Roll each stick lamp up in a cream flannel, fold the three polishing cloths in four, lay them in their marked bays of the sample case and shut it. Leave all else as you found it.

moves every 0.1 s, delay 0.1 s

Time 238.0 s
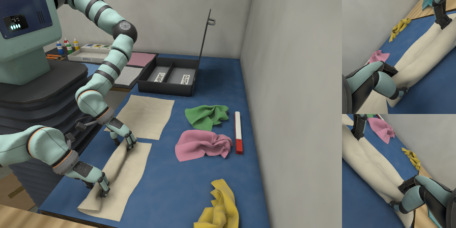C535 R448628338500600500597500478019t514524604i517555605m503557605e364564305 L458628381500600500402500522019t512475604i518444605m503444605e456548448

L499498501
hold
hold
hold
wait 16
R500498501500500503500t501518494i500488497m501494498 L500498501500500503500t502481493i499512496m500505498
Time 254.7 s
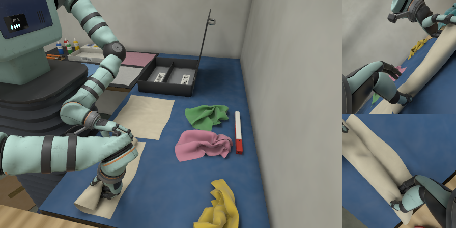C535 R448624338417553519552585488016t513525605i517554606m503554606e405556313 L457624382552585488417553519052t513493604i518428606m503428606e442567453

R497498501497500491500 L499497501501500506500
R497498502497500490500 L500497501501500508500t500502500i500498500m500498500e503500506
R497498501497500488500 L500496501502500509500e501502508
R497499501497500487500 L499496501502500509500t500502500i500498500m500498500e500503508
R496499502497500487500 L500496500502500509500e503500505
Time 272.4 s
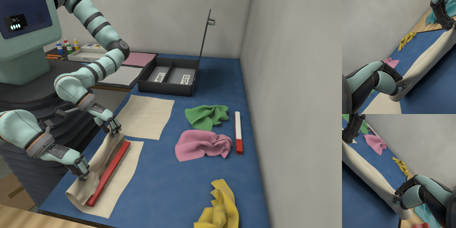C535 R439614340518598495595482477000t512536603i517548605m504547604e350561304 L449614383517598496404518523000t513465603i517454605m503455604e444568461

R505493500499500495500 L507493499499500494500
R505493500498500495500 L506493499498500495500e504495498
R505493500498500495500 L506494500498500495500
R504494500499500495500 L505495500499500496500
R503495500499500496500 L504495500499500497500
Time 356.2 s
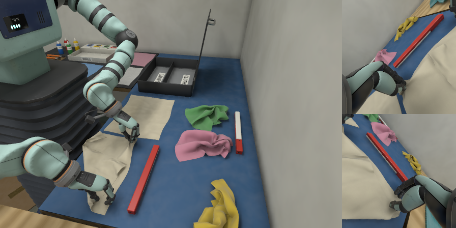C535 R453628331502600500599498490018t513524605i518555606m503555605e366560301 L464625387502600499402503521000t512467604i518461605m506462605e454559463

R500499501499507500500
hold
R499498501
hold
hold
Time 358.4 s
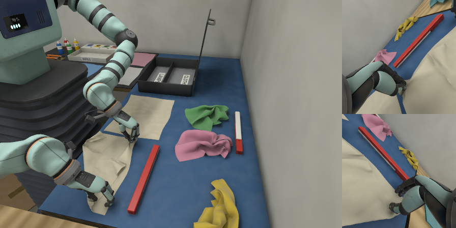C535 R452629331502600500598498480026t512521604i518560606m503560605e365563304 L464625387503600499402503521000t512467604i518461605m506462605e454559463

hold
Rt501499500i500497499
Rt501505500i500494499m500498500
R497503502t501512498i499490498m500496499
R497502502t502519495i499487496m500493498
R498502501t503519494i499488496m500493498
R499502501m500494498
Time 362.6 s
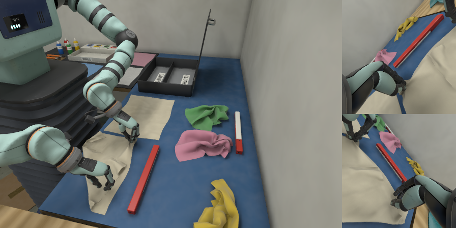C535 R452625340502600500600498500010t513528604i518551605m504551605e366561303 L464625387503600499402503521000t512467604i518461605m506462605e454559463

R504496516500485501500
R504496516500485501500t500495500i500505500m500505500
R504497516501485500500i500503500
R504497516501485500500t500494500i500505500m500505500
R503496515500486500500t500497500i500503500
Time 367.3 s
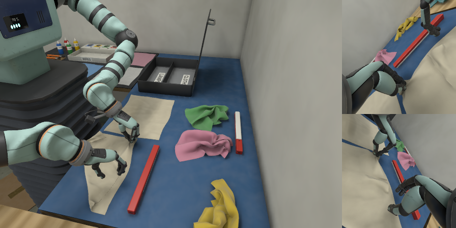C535 R456622349503600501591497541034t512516604i518563605m504563605e380551297 L464625387503600499402503521000t512467604i518461605m506462605e454558463

R501501516500483500500
R501501515500485500500
R502501513500488500500i500501500
R501502510501491501500
R500503507501494501500
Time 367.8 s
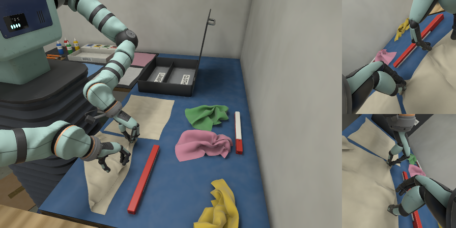C535 R457623357503600501576497565035t512515604i518563605m503564605e390546298 L464625387503600499402503521000t512467604i518461605m506462605e454558463

R500504505500497500500
R499505503
R499506502
R499506502
hold
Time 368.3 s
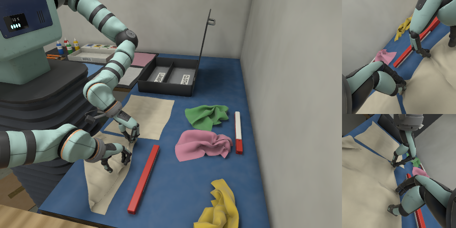C535 R457627359502600502572497570036t512515604i518564605m503564605e393547299 L464625387503600499402503521000t512467604i518461605m506462605e454559463

hold
hold
R499499501
R499500501
R500500501
R500500501
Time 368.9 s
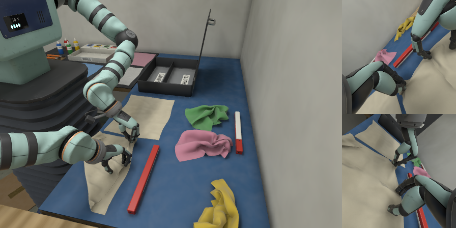C535 R457628359502600502572497569036t512515604i518564605m503564605e393547300 L464625387503600499402503521000t512467604i518461605m506462605e454558463

hold
R499499501
R499499501
hold
R499500501
hold
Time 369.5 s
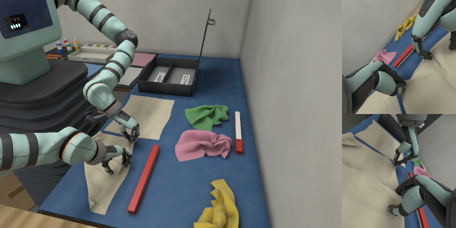C535 R457629359502600502572497569036t512515604i518564605m503564605e393548300 L464625387503600499402503521000t512467604i518461605m506462605e454558463

hold
R499499501
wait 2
Rt500501500i500498500m500498500
Rt501505500i500496500
Rt501511498i500493499m500497499
Rt501515497i499491498m500496499
Rt501513497i499492498m500495499
hold
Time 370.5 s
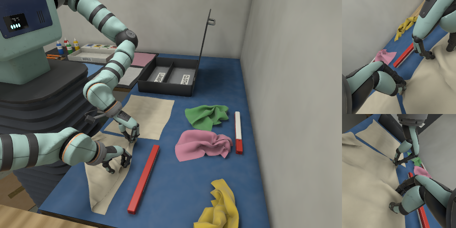C535 R457629359502600502572497569022t513524603i518557605m504561604e393548300 L464625387503600499402503521000t512467604i518461605m506462605e454558463

R500499501t499492502i501504501m500500501
Rt499494502i501503501
R499499501t500499501i500500501m500500501
Rm500499500
Rt500502500i500498500
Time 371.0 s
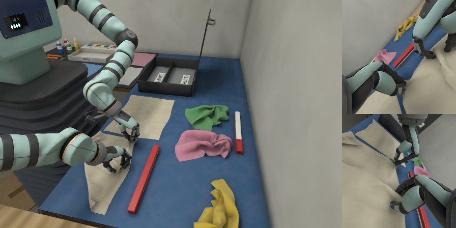C535 R457629359502600502572497570019t513525603i518556604m504559605e394548300 L464625387503600499402503521000t512467604i518461605m506462605e454558463

R499500502m500499500
Rt500499501
Rt500498501i500501501
R500499501
Ri500501500
Rt500497501m500498500
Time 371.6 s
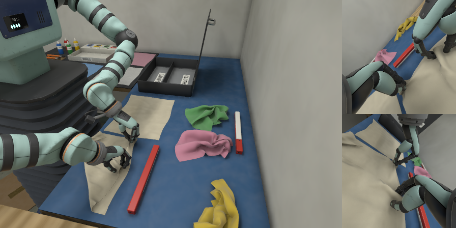C535 R457629359502600502572497569017t513527604i518555605m504557605e394548300 L464625387503600499402503521000t512467604i518461605m506462605e454558463

R499500501
Rt500499500i500498500m500498500
Rt500502500i500499500
Rt501510497i500494499m500497499
Rt502518494i500490497m500495498
Rt502519493i499489496m500494498
Ri499491497m500495498
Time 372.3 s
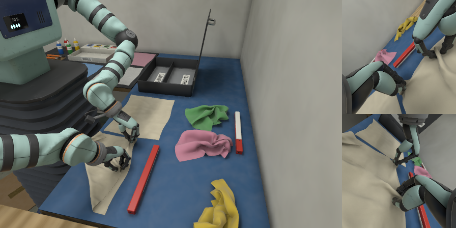C535 R457630359502600502572497569001t514537601i518548603m504552604e394548300 L464625387503600499402503521000t512467604i518461605m506462605e454559463

Rm500496499
R499499501t501509497i500493498
Rt501508497m500498500
Rt501506498i500494498
R499500501t500503499i500496499m500499500
Rt500500501i500498500m500500501
Rt500498501i500499500m500501501
Rt500497501
Rt500499501
Rt500501500i500497500m500499500
R499500501t500505499i500495499m500498500
Rt501511495i500491496m500496498
R499500501t501515493i499489495m500495497
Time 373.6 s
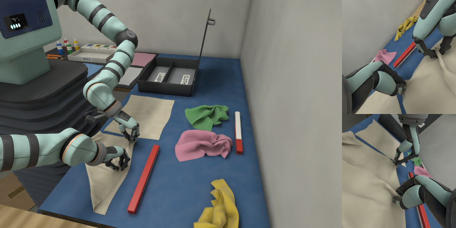C535 R457630359502600502572497569000t514537602i518548604m503548604e394548300 L464625387503600499402503521000t512467604i518461605m506462605e454558463

Ri499488495m500495498
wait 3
Rt502515493
hold
hold
R498494500
R496489499500501500500
R495485499500502500500
R494483499500502500500
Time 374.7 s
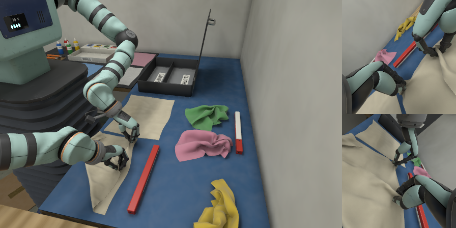C535 R457628358502600502572497569000t513537602i517548604m503546604e392547299 L464625387502600499402503521000t512467604i518461605m506462605e454558463

R493483499499502500500m501496498
R492484498499502500500
R490485496500502501500
R487486495500503501500
R483488493500503501500
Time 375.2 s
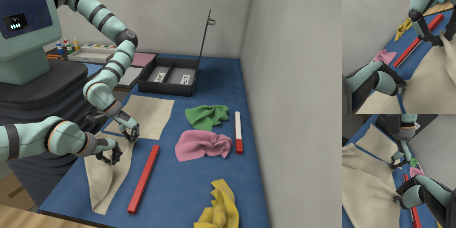C535 R453619357502600501575498566000t513537602i517548604m504546604e387543295 L464625387502600499402503521000t512467604i518461605m506462605e454558463

R479488491500503501500
R476489490499503500500
R475491490499504500500
R476493490499504501500
R477495490499503502500
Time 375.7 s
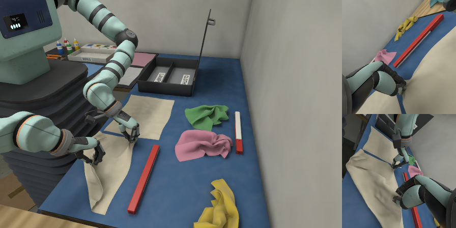C535 R441614351501600500579499561000t513537602i517548604m504546604e375538291 L464625387502600499402503521000t512467604i518461605m506462605e454558463

R478499491499503502500
R479502492499504502500
R480505492499504502500
R480507492499503502500
R480509493498503503500
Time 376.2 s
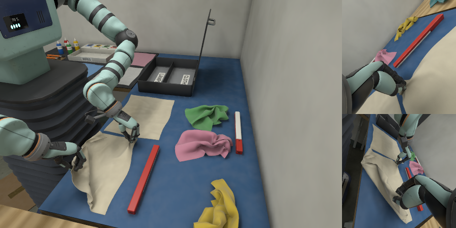C535 R430614345498600499583502555000t513537602i517548604m504546604e365534289 L464625387502600499402503521000t512467604i518461605m506462605e454558463

R481510493498504503500
R482510493499503502500
R484511494499503501500
R485512495499503500500
R486512495499503500500
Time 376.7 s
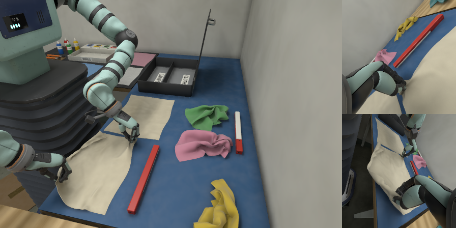C535 R419621341494600497586507550000t513537602i517548604m504546604e358534289 L464625387502600499402503521000t512467604i518461605m506462605e454558463

R489511495
R491510497500502500500
R495505499
hold
hold
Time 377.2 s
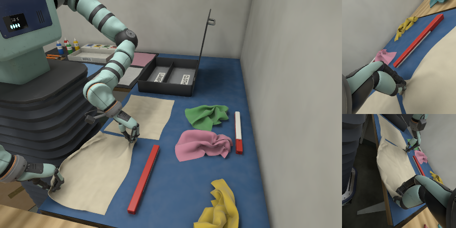C535 R414627338494600497588507546000t513537602i517548604m504546604e352537290 L464625387502600499402503521000t512467604i518461605m506462605e454558463

R496499500499502501500
R492499500499503502500
R489499500499504503500
R489500499498505503500
R490500500498505503500
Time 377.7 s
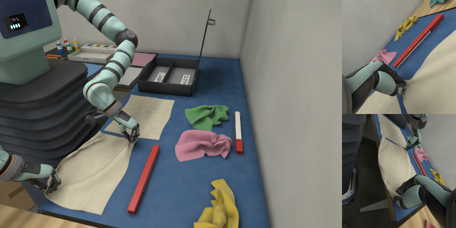C535 R411627338491599496590510543000t513537602i517548604m504546604e351537291 L464625387502600499402503521000t512467604i518461605m506462605e454558463

R491499500499504503500
hold
R498499501
hold
hold
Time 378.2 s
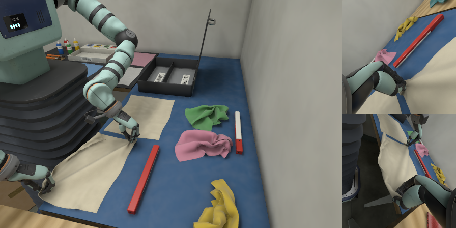C535 R408627337487599495592514537000t513537602i517548604m504546604e348537291 L464625387502600499402503521000t512467604i518461605m506462605e454558463

hold
Rt502513494i500489496m500497499
R498498501t501505498i500494498m499500500
Rt500493501i501502500m499505501
R498498501t499490502i500503501
R498498501t499484502i500509501m500510501
R498497501500501499500t500491502i500505501m500504501
R499491501t500491500i500507500m500507500
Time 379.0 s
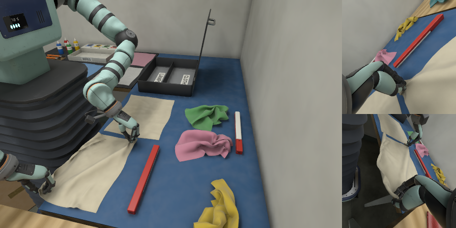C535 R407627337487599495592514537010t512529604i518551605m503552605e348536291 L464625387502600499402503521000t512467604i518461605m506462605e454558463

R500484501500502498500t500498500i500501500m500501500
R502481501501502498500t500495500i500505500m500506500
R502481501501502498500i500504500
R501488501
hold
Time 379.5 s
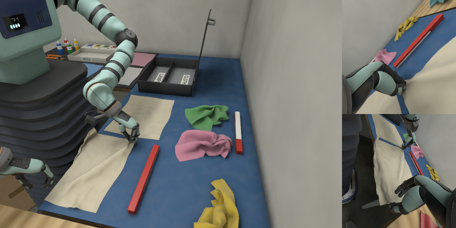C535 R408620337490599496593511534027t512520605i518559606m503559605e346531290 L464625387503600499402503521000t512467604i518461605m506462605e454558463

hold
hold
R508497500500503499500
R518496498500507498500
R525495497500509498500
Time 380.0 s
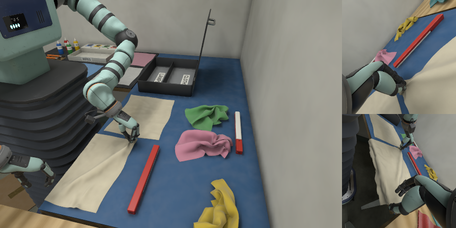C535 R409619337490599497594510532030t512519605i518560605m503561605e346532290 L464625387503600499402503521000t512467604i518461605m506462605e454558463

R528495496500510498500
R530494496500511497500
R531494496501512496500
R530496497500512497500
R528497497500511497500
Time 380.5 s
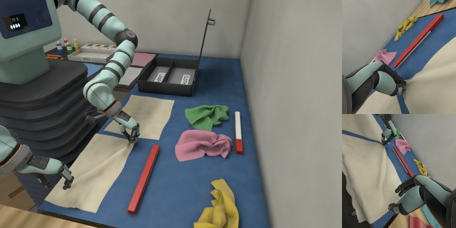C535 R426617334495600500599505513030t512518605i518560605m503561605e351540292 L464625387502600499402503521000t512467604i518461605m506462605e454558463

R526499498500510497500
R524502498499510497500e513518507
R523506498499510497500e513520509
R522509499499510497500
R521509499499509498500
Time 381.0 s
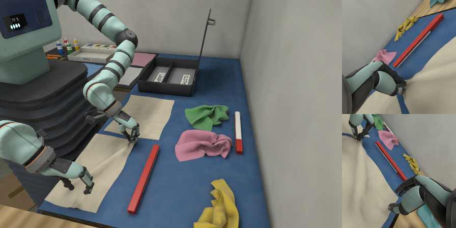C535 R440618332499600500600501493030t512518605i518560605m503561605e358551296 L464625387503600499402503521000t512467604i518461605m506462605e454559463

R519509499500508498500
R516508500500507498500
R512506500499506498500
R506503500
hold
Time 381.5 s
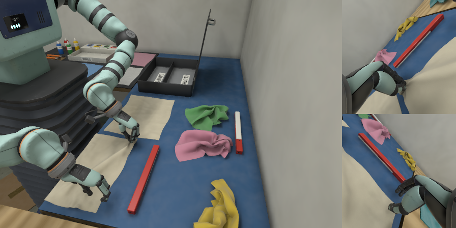C535 R451624331502600499598498478030t512518605i518560605m503561605e364561302 L464625387503600499402503521000t512467604i518461605m506462605e454559463

hold
hold
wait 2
R494500502t500499500
R489502504i500501500m500501500
R488503504
